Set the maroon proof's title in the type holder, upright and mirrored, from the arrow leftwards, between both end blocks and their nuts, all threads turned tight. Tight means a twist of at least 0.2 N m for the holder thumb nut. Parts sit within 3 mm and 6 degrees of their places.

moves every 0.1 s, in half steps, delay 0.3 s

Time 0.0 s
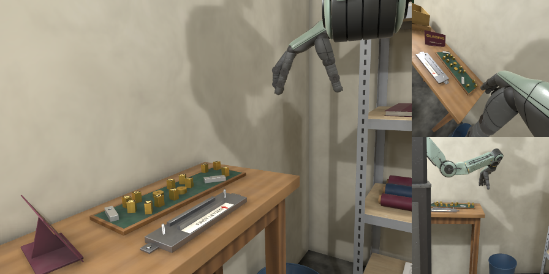C511 R561511449500600500407500538115t519487648i527625649m505626650r484626645e556479368

hold
B495500500
B484500500
B471500500
B465500500
B470500500
B483500500
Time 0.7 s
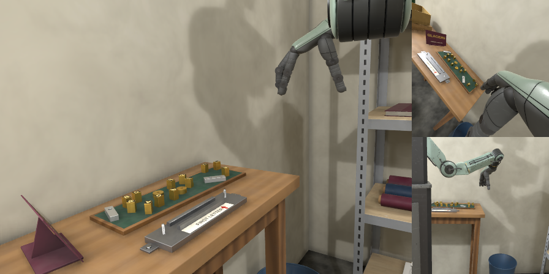C511 R564511448501600500407501538115t519487648i527625649m505626650r484626645e558479367

hold
hold
hold
hold
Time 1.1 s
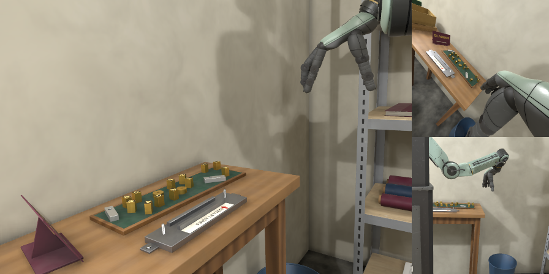C511 R577511443499600501407499538115t519487648i527625649m505626650r484626645e570479363

hold
hold
hold
hold
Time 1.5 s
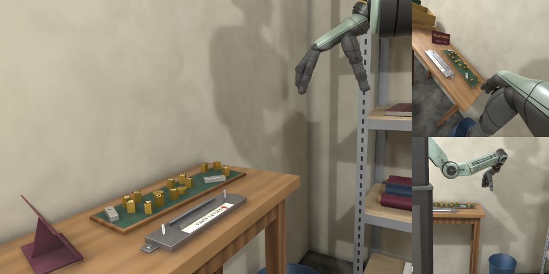C511 R574511444500600500407500538115t519487648i527625649m505626650r484626645e569479363

hold
hold
R502504499
R500516500e500518500
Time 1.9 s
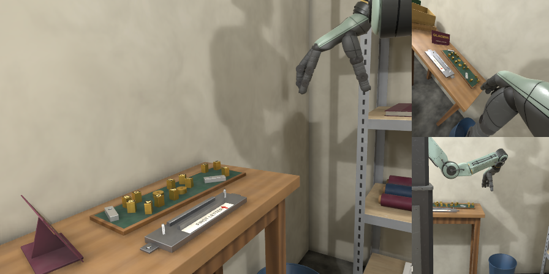C511 R575511444500600500407500538115t519487648i527625649m505626650r484626645e570479363

R498532499e500536500
R498546499e500544500
R500552500e499544498
R500550500e499542498
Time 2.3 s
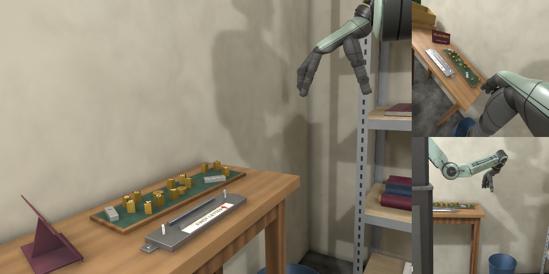C511 R575514443500600500407500538115t519487648i527625649m505626650r484626645e570480363

R500540500e500540500
R500536500e500540500
R500538500e500540500
R500536500e500540500
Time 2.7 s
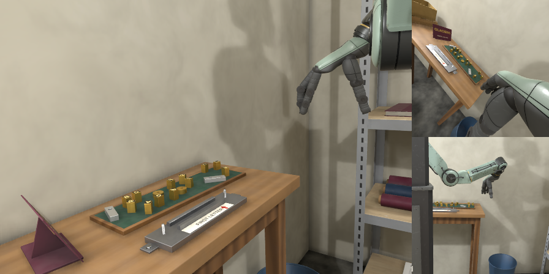C511 R575525444500600500407500538115t519487648i527625649m505626650r484626645e569490362

R500526500e501536502
Re501520502
hold
hold
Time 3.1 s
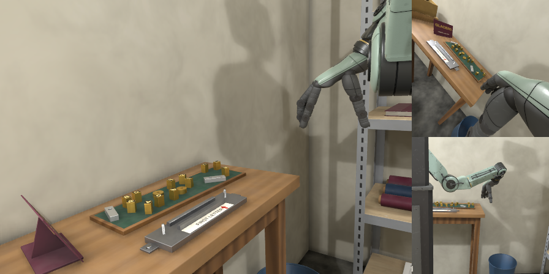C511 R575533444500600500407500538115t519487648i527625649m505626650r484626645e569499362

hold
hold
hold
Ri498500500m500490500r500497500
Ri496500500m500464493r500471500
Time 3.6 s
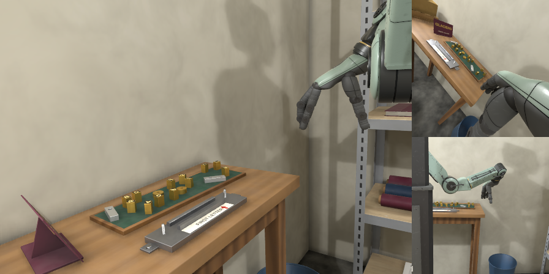C511 R575534444500600500407500538115t519487648i527625649m505626650r484626645e570501363

Ri494500499m501437469r501436480
Ri494500499m502440451r502430450
Rm504464449r503453442
Rr502484455
Rm500499488
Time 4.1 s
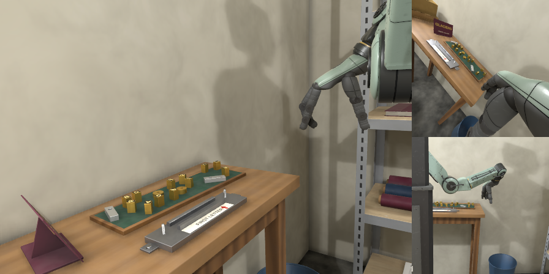C511 R575534444500600500407500538100t519487648i524625649m504588642r484595644e570501363

Rm500500496r500500491
hold
hold
hold
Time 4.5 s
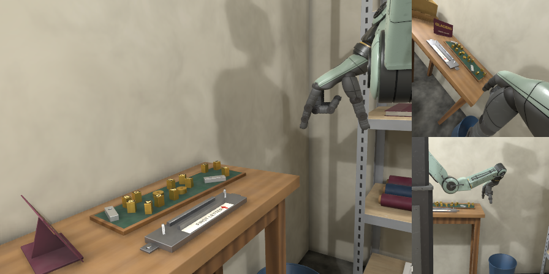C511 R575534444500600500407500538083t519487648i520625648m508553591r487548583e570501363

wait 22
R486500504t500503501i500490502
R469502512t500507501i500487502
R447504524t500510501i500485501
R425506534500502500500t500511500i500488500
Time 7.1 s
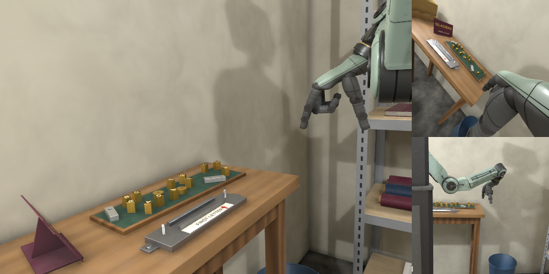C511 R575534444500600500407500538083t519487647i520625648m508553590r486548580e570501363

R401508543t500510500i500489500
R387508550500502500500t500510500i500489500
R380508552t500511500i500489500
R378508551502502501500t500512500i500489500
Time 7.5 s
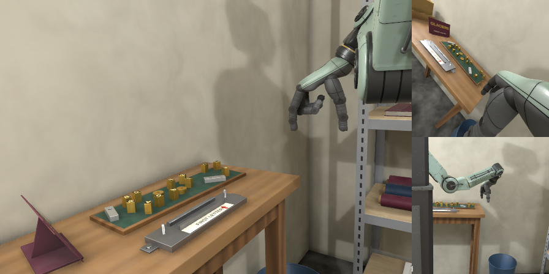C511 R564534449500600500408500538065t520497649i520608650m508553590r486548580e564501365

R380508552502504501500t500511500i500489500
R379506554t500511500i500489500
R380504552502502501500t500511500i501489500
R383500550t500510500i500494500
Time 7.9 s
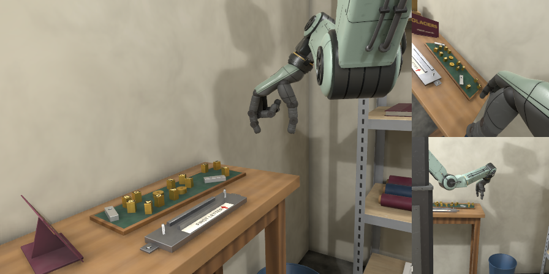C511 R538537460500600499408501539045t520510649i520595650m508553590r486548580e553499371

R394498546504504501500t500510500i500495500
R414498537t500510500i500496500
R440498526t500501499i500495499
R464498516t501510498i502486497m500500497r500501497
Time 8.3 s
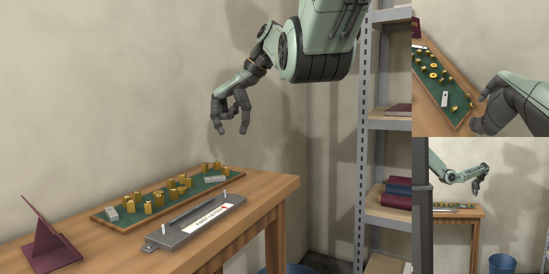C511 R511538471501600499409501541025t520523649i520582650m508553590r486548580e541492379

R485500508t500501500i500499500m500499500r500500501
Rt500502501i500503501m500500501r500500501
Rt500501500i500502501m500500501r500500501
Rt499501500i499503500m500500501r500500501
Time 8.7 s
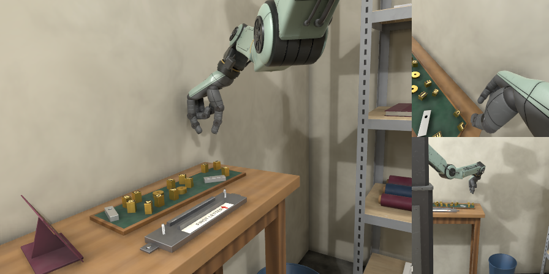C511 R497537477500600500409501542015t520531648i521576649m508553589r486548579e534485384

Ri499502500r501500500
R498502491500504500500r500500501
R497504476500506500500
R492506456500510500500
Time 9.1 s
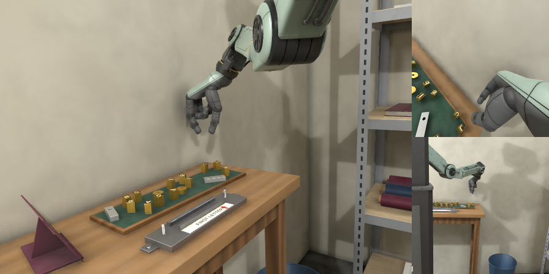C511 R496537478500600500409500542011t520534648i521576650m508552589r486549580e533485384

R491506441500516500500
R490510428498518499500r500500499
R488512421498518499500
R487512419500520500500
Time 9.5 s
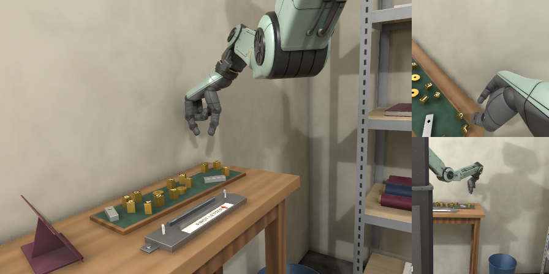C511 R496538474500600501411500545013t519534648i520578650m508552590r486549580e533493378

R485514410500524500500
R484516401498526499500
R484516395498526499500
R484514393498526501500
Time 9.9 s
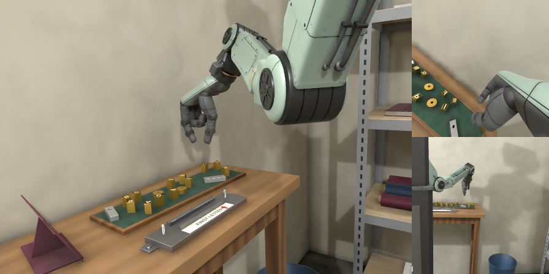C511 R493540456500600501419499559013t519534648i520579650m508552590r486549580e532508360

R486514406498524501500
R488512423498520499500
R491510445498514499500
R494506465498508499500
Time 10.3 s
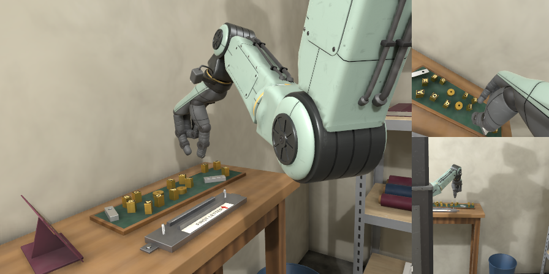C511 R489543433499600501433499574013t519534648i520579650m508552590r486549579e532520337

R497504482498504499500
hold
hold
hold
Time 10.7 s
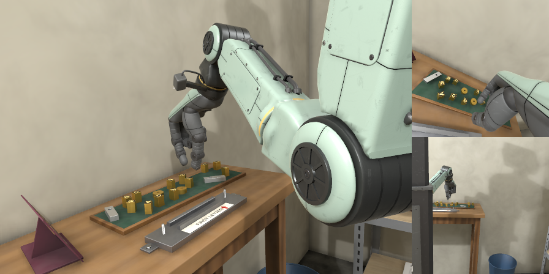C511 R488545420500600501442499582013t519534648i520579650m508552590r486549579e534524324

R499500510500494500500
R497500524500488500500
R494500542500480500500
R493500558500472500500
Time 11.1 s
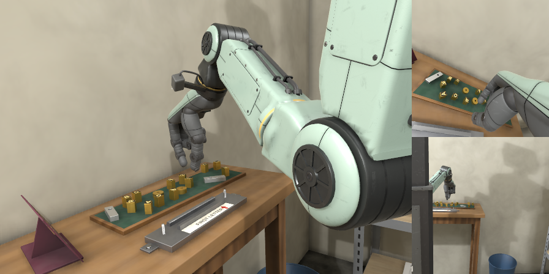C511 R487545419500600500443500582013t519534648i520579650m508552590r486549579e534524323

R492498577500462500500
R489498586500456500500
R490498581500460500500
R492498567502468501500
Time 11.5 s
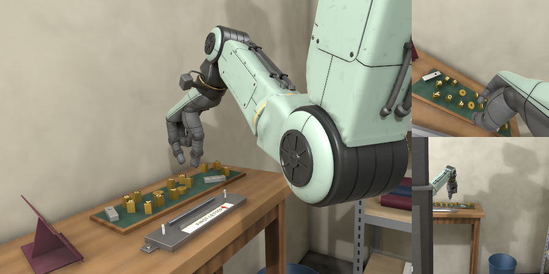C511 R486546428500600500431500573013t519534648i520579650m508552590r486549579e532521333

R494498546501478502500
R496498528501486502500
R498498512
hold
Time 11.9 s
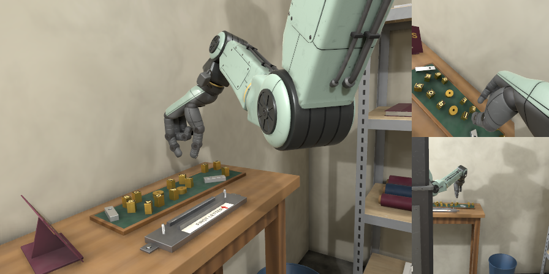C511 R484545446500600500413501549013t519534648i520579650m508552590r486549579e530511354

hold
R491504489500506500500t500502500i500498500
R476510474500512500500t501504499i501497499m500500499
R458516452502522501500t500501500i500500501
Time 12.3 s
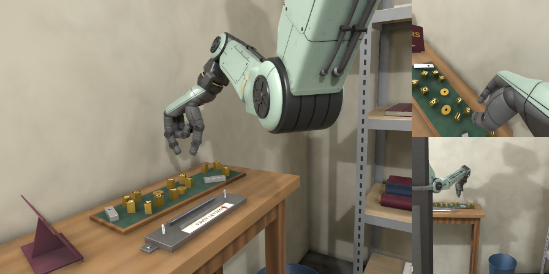C511 R484545449499600500410500543013t519534648i520579650m508552590r486549579e530508359

R441522432502532501500i500499500
R431526419502538501500t501506499i501493499m500500498r500500498
R429526418501538502500t500499501i500499500m500500501r500500501
R438526429501534502500t500501500i500498500m500500501r500500501
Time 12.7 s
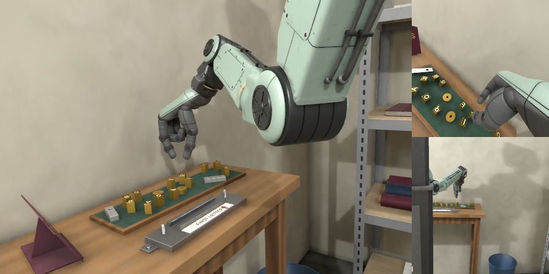C511 R479547444499600500414499552009t519536648i521577649m508552589r486549579e528513352

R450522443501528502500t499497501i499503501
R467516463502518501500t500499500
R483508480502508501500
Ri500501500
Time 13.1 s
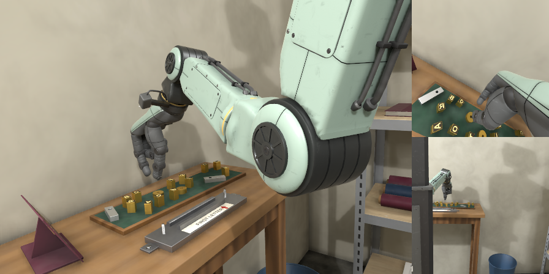C511 R464553427498600502432497573008t520537648i521575650m508552589r486548580e525520333

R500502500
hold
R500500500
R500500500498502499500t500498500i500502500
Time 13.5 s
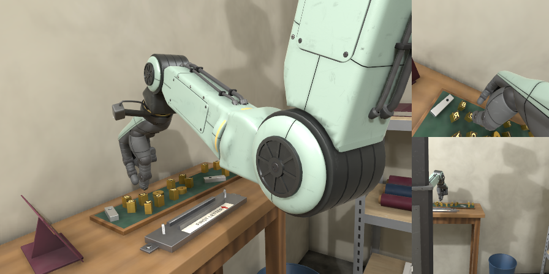C511 R459555421498600503439496579009t519536648i521576650m508552590r486549580e525522328

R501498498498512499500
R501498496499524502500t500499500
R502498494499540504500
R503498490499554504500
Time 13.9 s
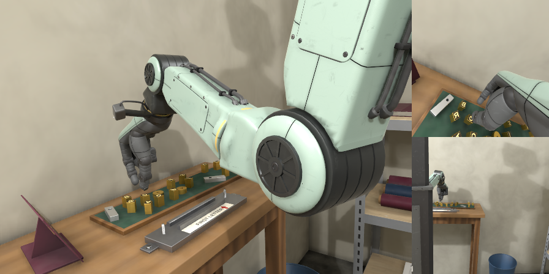C511 R459555422498600503439497579010t519536648i521576650m508552590r486549580e525522328

R501498490499562502500
R501498490499564502500
R502498492499566504500
R503498490501568504500
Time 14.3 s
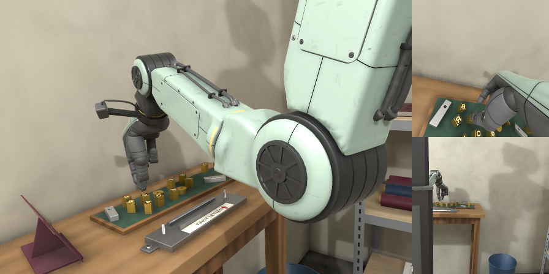C511 R459555421496600502460497591012t519535648i521578650m508552590r486549580e525522325

R501498490501570502500
R502498488501572502500
R502500488501574504500
R502502488501574502500
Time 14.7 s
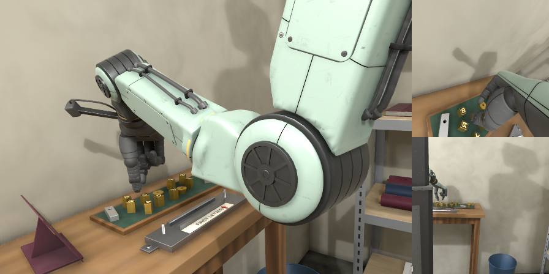C511 R460554418494600504515497599012t519535648i521578650m508552590r486549580e520521325

R501504490501572502500
R500504492502558501500
R500502494502538501500
R499500496500520500500
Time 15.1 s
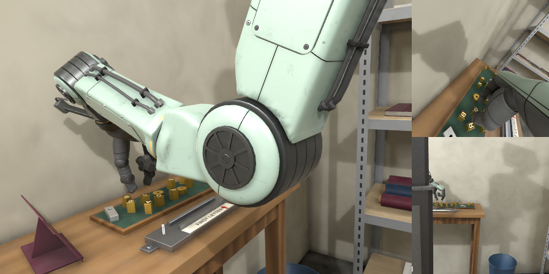C511 R461554416494599509566497575012t519535648i521578650m508552590r486549580e510518329

hold
R500500500
hold
hold
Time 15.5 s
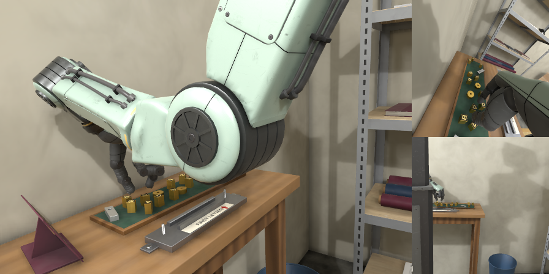C511 R461555415497599513586496551012t519535648i521578650m508552590r486549580e504514334

R501504502
R506512508
R507520511
R505528510
R505528506500502500500t500504500i500496500
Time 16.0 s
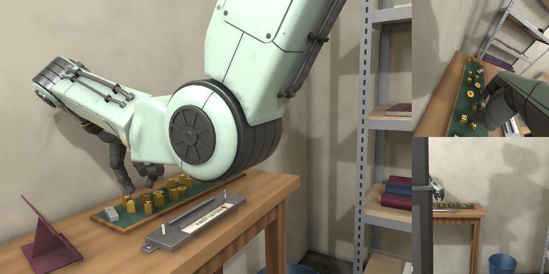C511 R461555415497599512586496551012t519535648i521578650m508552590r486549580e503514334

R501520502t500505500i500495500
R500508500i500495500
R500502500t500504500i500495500
Rt500504500i501495500
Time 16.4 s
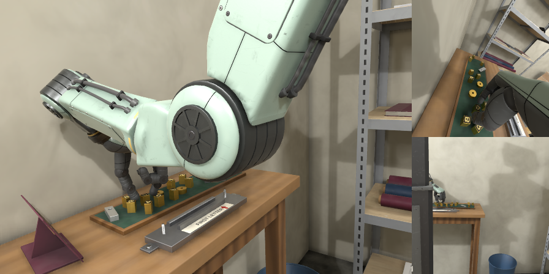C511 R462561417497599512586497550011t519535648i521577650m508552590r486549580e504514334

Rt500502499i500496499m500500499r500500499
Rt501506498i501493497m500500497r500500497
Rt501511497i502489496m500499496r500500496
R500496500t501511497m500500496
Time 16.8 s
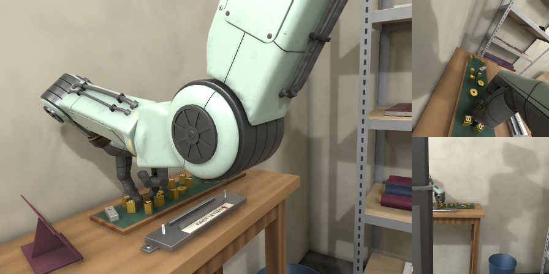C511 R462562417497599512587497550004t519539649i521572651m508552590r486549580e504514335

R500486500t501512497m500500496r500500497
R502474499500496500500t501511497m500500496r500500497
R504464499500494500500m500500496r500500497
R515464498500480500500m500500496r500501497
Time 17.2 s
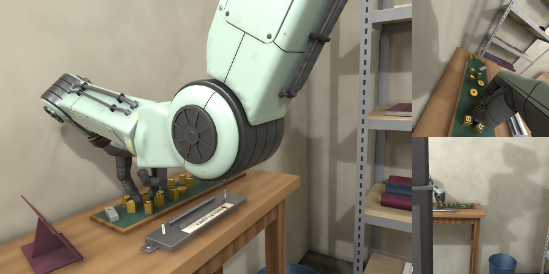C511 R462562417497599512587497550003t520540648i522571650m508552586r486549576e504514335

R528470496500460500500m500500496r500501497
R542482494499444502500
R548492494499434502500m500500497r500501497
R550498492500432500500
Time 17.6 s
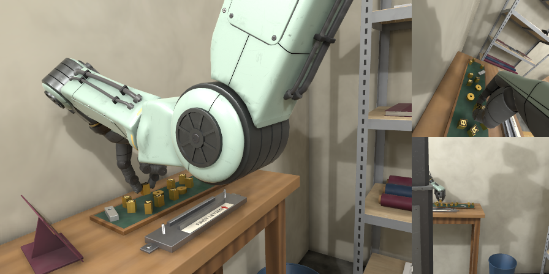C511 R463555417496599512582497557003t520540648i522571650m508552581r486549573e506515333

R548500494502434501500m500501498r500501497
R543500494502438501500
R542500494502440501500
R541500496500444500500
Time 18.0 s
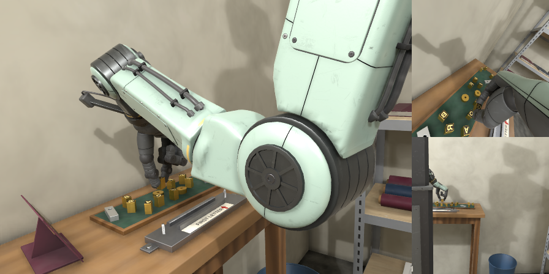C511 R472552415491599508553498585003t520540648i522571650m508552578r486550570e523523321

R539502495500446500500
R537502494500446500500
R537500494502448501500
R537500496501448502500
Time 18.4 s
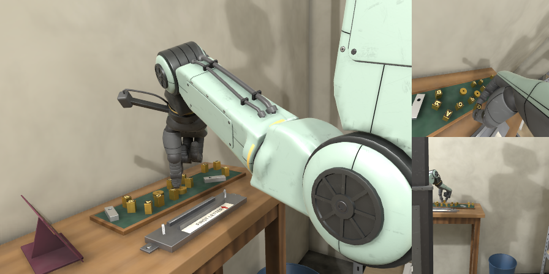C511 R481552414488599504508497600003t520540648i522571650m508553577r486551568e535525312

R537502496500448500500
R537506496498446499500
R535510496498446499500
R526510495500458500500
